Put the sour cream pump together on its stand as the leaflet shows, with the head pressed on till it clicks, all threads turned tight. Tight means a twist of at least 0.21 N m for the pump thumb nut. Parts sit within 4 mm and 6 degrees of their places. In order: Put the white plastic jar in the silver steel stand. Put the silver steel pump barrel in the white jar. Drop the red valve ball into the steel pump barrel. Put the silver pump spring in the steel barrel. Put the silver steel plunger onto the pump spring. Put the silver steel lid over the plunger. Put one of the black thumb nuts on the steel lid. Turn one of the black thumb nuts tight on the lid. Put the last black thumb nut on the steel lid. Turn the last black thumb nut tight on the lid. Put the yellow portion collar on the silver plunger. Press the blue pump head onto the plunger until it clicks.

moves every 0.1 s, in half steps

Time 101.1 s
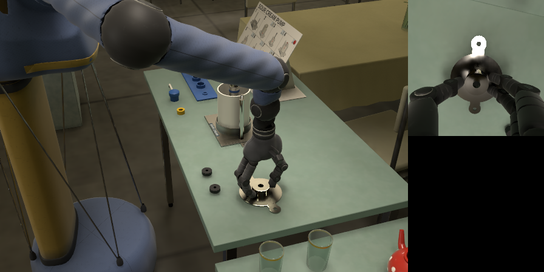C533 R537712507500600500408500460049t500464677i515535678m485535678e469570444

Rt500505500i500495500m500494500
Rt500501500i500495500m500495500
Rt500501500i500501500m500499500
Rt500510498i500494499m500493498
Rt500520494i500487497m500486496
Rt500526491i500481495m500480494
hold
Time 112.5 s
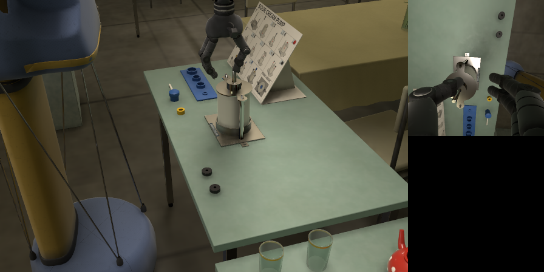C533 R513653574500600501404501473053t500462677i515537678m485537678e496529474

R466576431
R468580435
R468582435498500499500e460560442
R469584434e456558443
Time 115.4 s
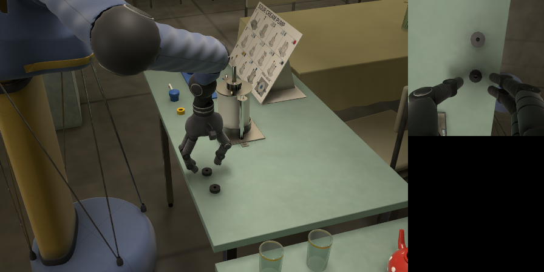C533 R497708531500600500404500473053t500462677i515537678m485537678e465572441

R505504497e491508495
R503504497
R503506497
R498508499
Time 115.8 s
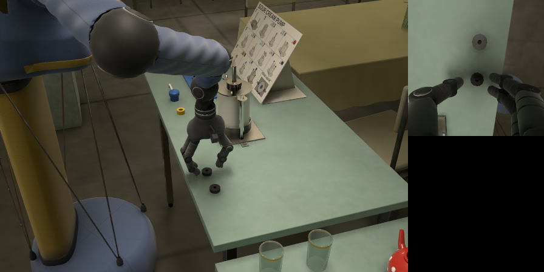C533 R499710530501600500404501473053t500462677i515537678m485537678e464573441

R499508502
R499508502
R499508502
R499508502
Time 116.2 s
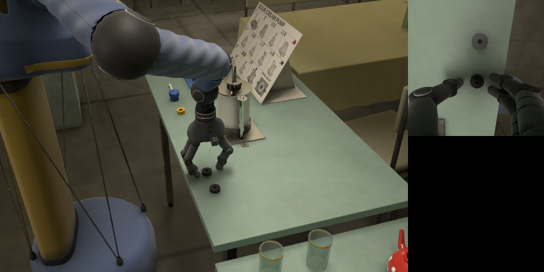C533 R499712530501600500404501473053t500462677i515537678m485537678e465574441

R499506502
R499506502
R497506500
R497504500
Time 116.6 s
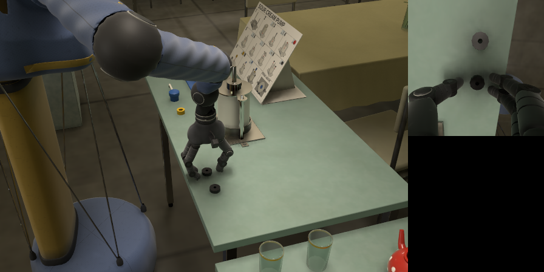C533 R499714530500600500404501473053t500462677i515537678m485537678e465575441

R499496502
R499496502
hold
hold
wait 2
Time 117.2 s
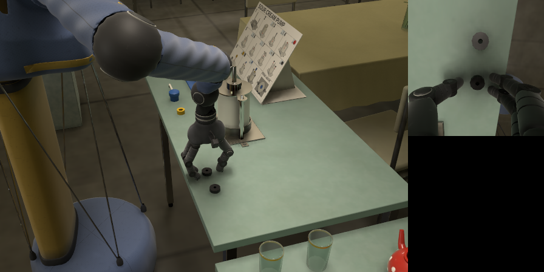C533 R499714530501600500404501473053t500462677i515537678m485537678e465575441

Rt500505500i500495500m500496500
R497496500499498502500
Rt500505500i500495500m500496500
R497496500500500500500t500505500i500495500m500496500
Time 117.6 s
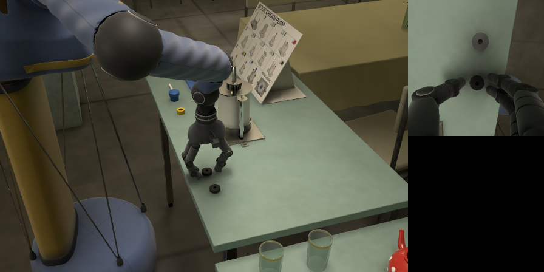C533 R499714530500600500404500472044t500466677i515533678m485533678e466575442

Rt500505500i500495500m500496500
Rt500505500i500495500m500496500
R497498503t500505500i500495500m500496500
Rt500505500i500495500m500496500
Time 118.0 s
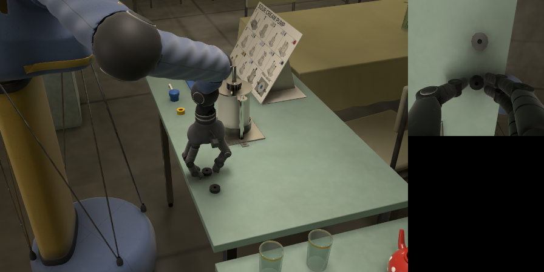C533 R498714530500600500404500472031t500473677i515526678m485528678e465575441

Rt500505500i500495500m500496500
Rt500505500i500495500m500496500
Rt500505500i500495500m500496500
Rt500499500i500501500m500496500
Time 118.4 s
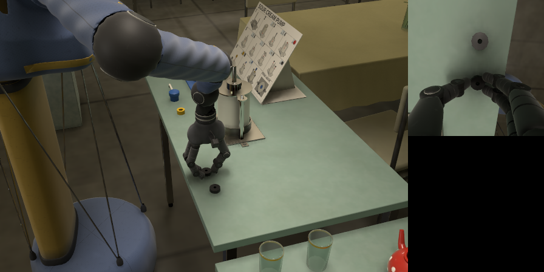C533 R498714530500600500404500472023t500478677i515522678m485524678e465575441

Rt500499500i500501500m500496501
Rt500502499i500498499m500501500
Rt500509498i500494499m500498499
Rt500511497i500492498m500496498
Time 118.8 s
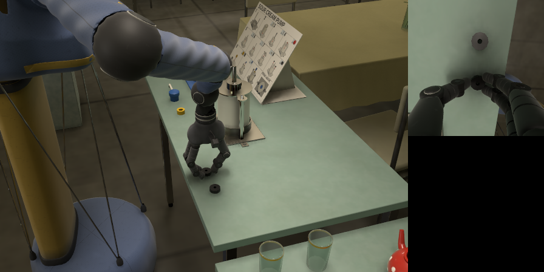C533 R498714530500600500404500472022t500478677i515522678m485523678e465575441

Rt500510497i500491498m500493498
Rt500510497i500490497
R499494502m500492498
R500476503
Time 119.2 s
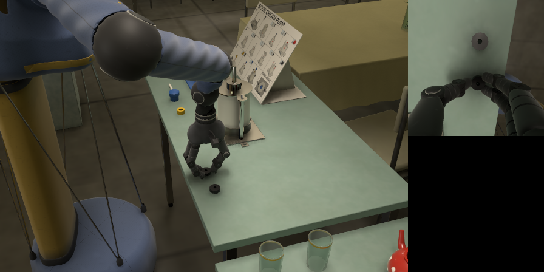C533 R499713530500600500404500472020t500479677i515522678m485523678e465575441

R502454507t500510496
R508436519
R516424531i500490497
R526418544t500512495i500489496m500491497e533466519
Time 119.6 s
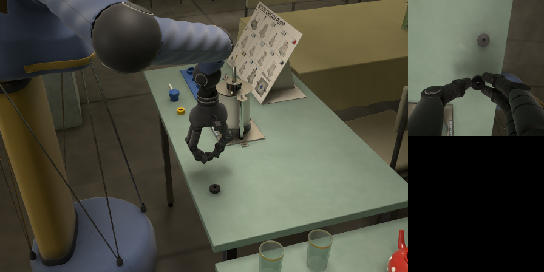C533 R500701533501600500404501472020t500480676i515522678m485523678e466571441

R534416556t500513495i500488496m500490497e550464530
R536416563i500487495m500489496e555464540
R536418563t500513495e554460541
R538414564i500487496
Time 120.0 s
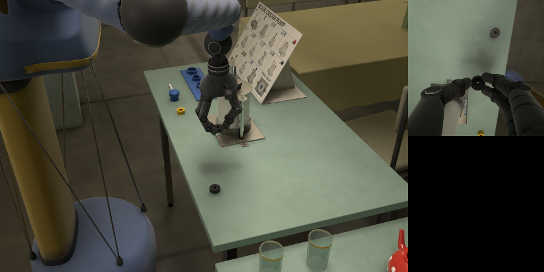C533 R510681547501600500404501473019t500480676i515521678m485522678e477562449

R538416564
R539420566
R541424570e553454556
R545436575e557430567
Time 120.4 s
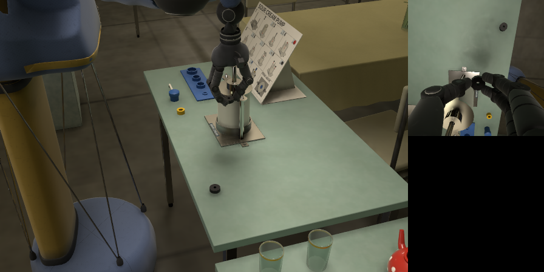C533 R519665561500600500404500473019t500480676i515521678m485522678e489553460

R545452581e558410581
R545476575e553438577
R539498566e544478559
R524520540
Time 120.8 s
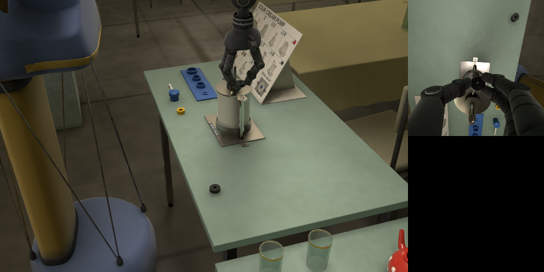C533 R528662576500600500404500473019t500480676i515521678m485522678e501539477

R509532518
R499526504
R497512503
hold
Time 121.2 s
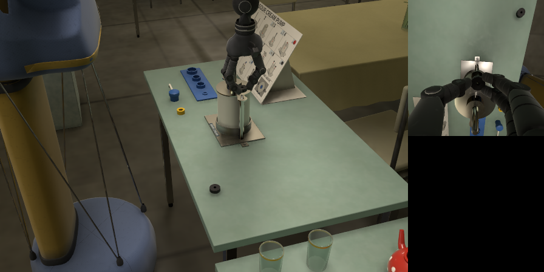C533 R529667577500600500404500473019t500480676i515521678m485522678e504542480

R497500503
hold
hold
hold
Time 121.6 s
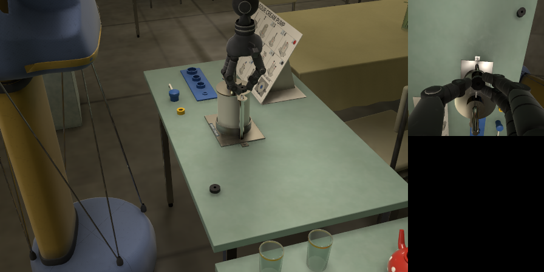C533 R529667577500600500404500473019t500480676i515521678m485522678e504543480

hold
hold
R499500502
R499506502
R499508502
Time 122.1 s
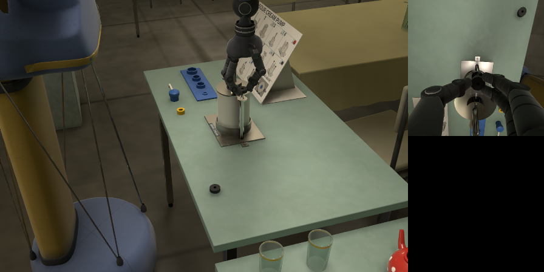C533 R529669577500600500404500473019t500480676i515521678m485522678e504543480

R499506502
R497506503
R496508502
R496508502
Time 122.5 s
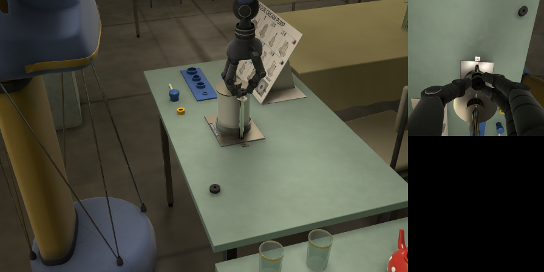C533 R529670577500600500404500473019t500480676i515521678m485522678e505545480

R497510503
R497508503
R499506502
R499508502
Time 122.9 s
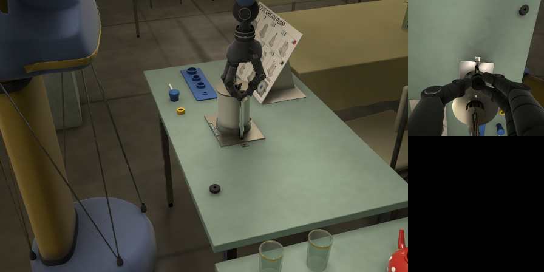C533 R529672577500600500404500473019t500480676i515521678m485522677e505546481

R499498502
hold
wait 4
Rt500512496m500490497
R497498503t500506498i500494498m500495499
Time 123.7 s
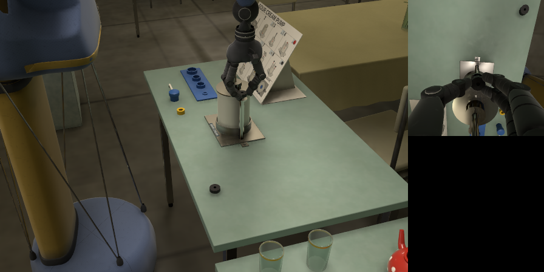C533 R529672577500600500404500473019t500480676i515521678m485522677e505546480

R496496502500498500500t500499500i500500501m500500501
R494496501500496500500t500499500i500502500m500502500
R494496501500494500500t500498500i500503500m500503500
R494494501500484500500t500497499i500504499m500504499
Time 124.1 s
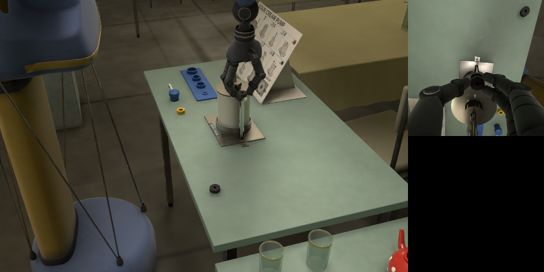C533 R529672577500600500405500469025t500476677i515524678m485525678e505546480

R496492502500468500500
R496492502500440500500t500498500m500501500
R496492502500416500500t500498500i500501500m500499500e499490502
R497494503501406498500t500498500e497486500
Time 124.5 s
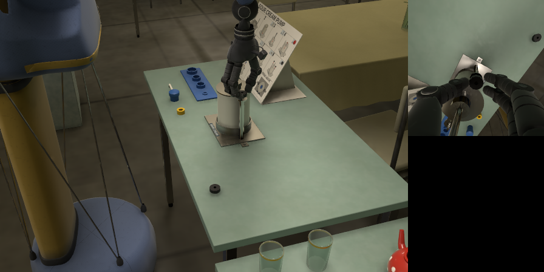C533 R528671577500600500431500428030t500474676i515526678m485526677e505544480

R499496504501406498500t500498500
R499496502500406500500m500500501
R497498500500404500500e499490502
R497498500501404498500
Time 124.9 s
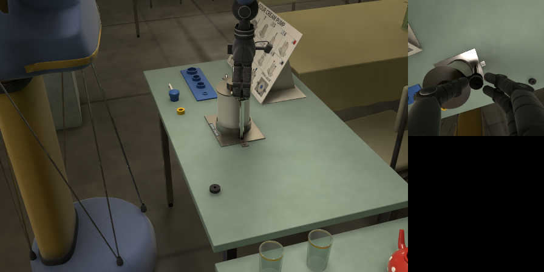C533 R528671577500600500495500400031t500472676i515526678m485526678e505541482

R497498503501404498500e499490502
R499500502500404500500
R499500502500404500500
R497500503501404498500e499492504
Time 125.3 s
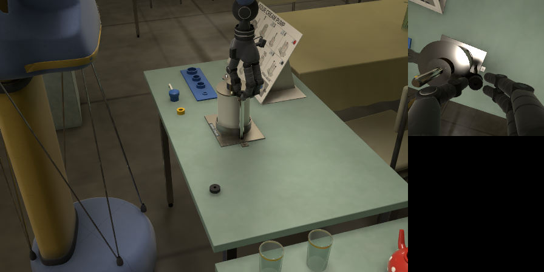C533 R528671577499600500555500416031t500472676i515526678m485526678e505539483

R496500502501404498500
R497500500500408500500
R499498502500436500500
R499498502
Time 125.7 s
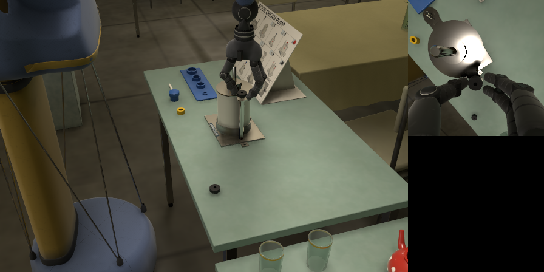C533 R528672577500600500593500464031t500472676i515526678m485526678e505537484

hold
hold
Rt500499500i500498500m500497499
Ri500496500m500494500
Ri500496500m500495500
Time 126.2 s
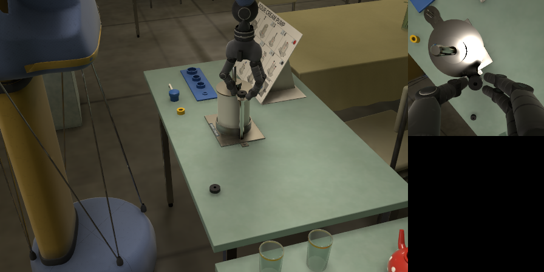C533 R528672577500600500594500465030t500471676i515525678m485524678e505537484

R497496503500502500500i500496500m500495500
R497496503500504500500i500496500m500495500
R499498502500508500500i500496500m500495500e498498499
R497498500498522499500i500496500m500499500
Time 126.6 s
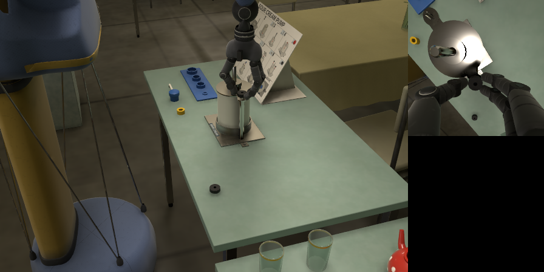C533 R528672577499600500593501462025t500471676i515520678m485519678e505537484

R496496502498540499500i500496500m500501499
R497498503500566500500i500496500
R499498502500586500500i500501500m500499499e498518490
R497498500500596500500t500505499i500497499m500494499
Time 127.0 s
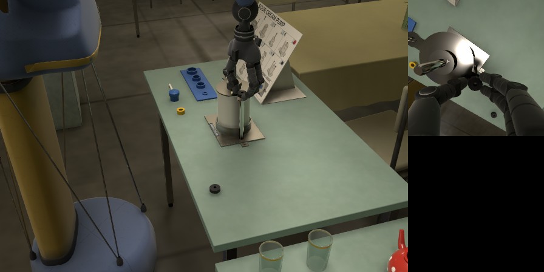C533 R528672577500600500573500432024t500471676i515516678m485520678e505539483

R496498502500598500500t500512497i500492497m500489497e496512489
R496498502500598500500t500518494i500487495m500485495
R496496505500598500500t500516494
R497496503499598502500t500516494i500487495m500484495
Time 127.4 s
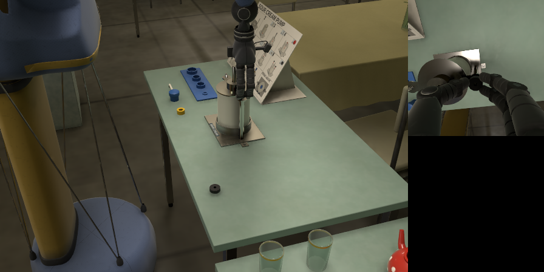C533 R528672577500600500500500400019t500475676i515516677m485518678e505542481

R497496503499598502500e499514494
R498496506500598500500m500484494
R499496504498600499500e498512490
R499496504500598500500
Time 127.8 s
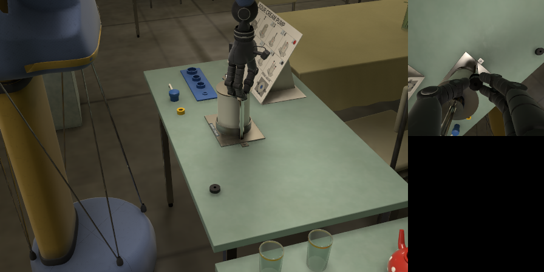C533 R528672576500600500433500426019t500475676i515516678m485518678e505544481

R499498504500598500500e496512492
R501496506500598500500
R501496506498598499500
R501496506498600499500e498516490
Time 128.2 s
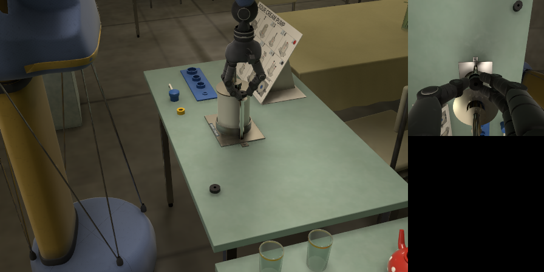C533 R528672576499600500402499481019t500476675i515516678m485518678e505547480

R501496506500598500500
R502496504500598500500e496512492
R502496504498598499500
R503496505498598499500e498510493
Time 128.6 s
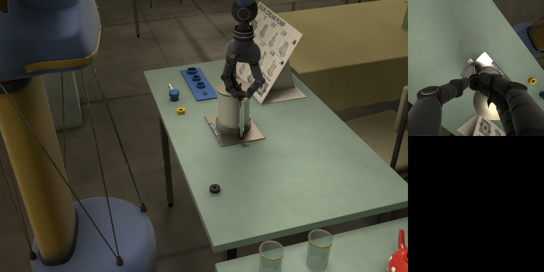C533 R528672577499600500414499552019t500476675i515516678m485518678e505549479

R503496505498598499500
R503496503498598499500e496512489
R503496503500598500500
R503496503500600500500e495510491
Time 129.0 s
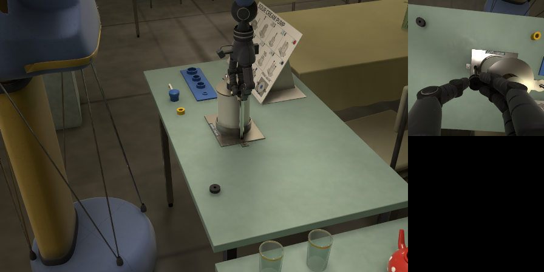C533 R528672577499600500479500598019t500475676i515516678m485518678e504552478

R504496501498600499500
R503496503498598499500
R503496500498598499500e497510495
R503496500498598499500
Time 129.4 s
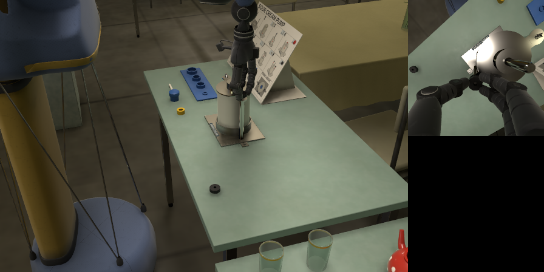C533 R528672577500600500550500586019t500475676i515515678m485517678e504554478

R503496500498598499500
R501496498500598500500e495510493
R501496498500598500500
R500496500500586500500
